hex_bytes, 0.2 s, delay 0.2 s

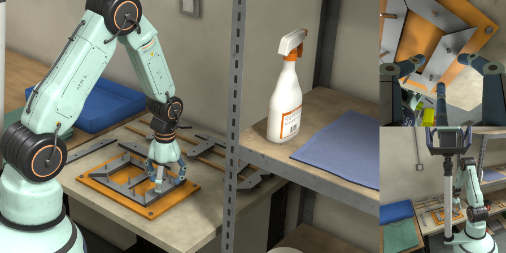R -62 1006 1545, -2 100 1, 76 2 -65, 66, tips 0 -43 148, 36 16 146, -37 17 147. Base. Camera 1059, 1 47 88, 100 -1 0

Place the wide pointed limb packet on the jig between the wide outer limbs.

97179E7B880080080084480080B7F37F57DE7FD7FA7F17FC800800800
